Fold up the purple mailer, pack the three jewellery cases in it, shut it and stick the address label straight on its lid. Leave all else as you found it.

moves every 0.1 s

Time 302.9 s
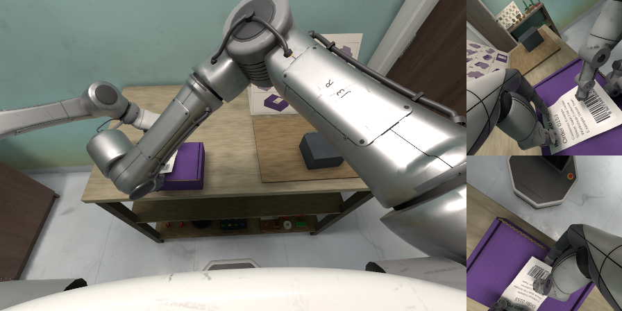C556 R444638327499564577501577436008t516534635i516570636m507547579r489544571e513543328 L444640350504600500401504488019t514477635i516429635m507453580r489456572e364566289 E497556

R502491478498501500500i499501501e507516503 Lt499508500
R502486489498501501500i500496500e511515505 Lt499506500
R503485498495503503500e518512508 Lt499504500
R506489502490507506500i501496499 Lt500502501
R509493507485510508500 Lt500501501
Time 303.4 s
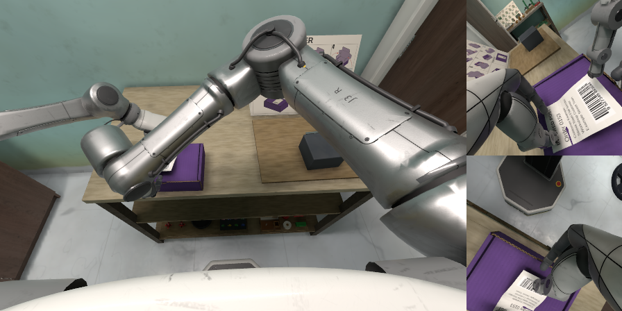C556 R446633322500571571493571430007t516534635i516568636m507547580r489543571e521551333 L444641351504600500401504488019t514477635i516429635m507453580r489456572e364566290 E497556

R511496509483511510500 L500508499t500500501
R512497510482511511500 Lt500499500
R512498510481511511500 Lt500498500
R512498510481512511500 Lt501497500
R513498510481512511500 Lt501495500
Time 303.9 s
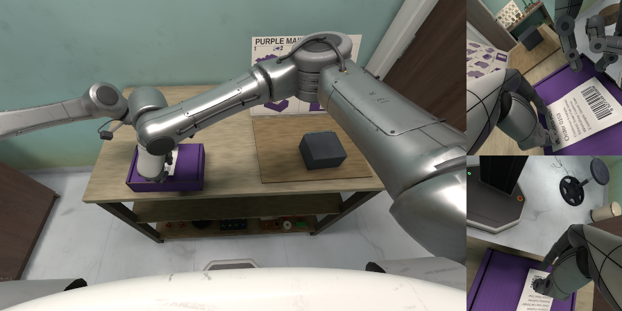C556 R451632325496590543465539415007t516534635i517567635m507547580r489543571e544560338 L444641351503600500401503488018t514476635i516429635m507453580r489456572e364566290 E497556

R513499510481511511500 Lt501494500
R513500510481512511500 Lt501493500
R513500510481512511500 Lt501493499
R513500510482512511500 Lt501492499
R514500510482512511500 Lt502491499
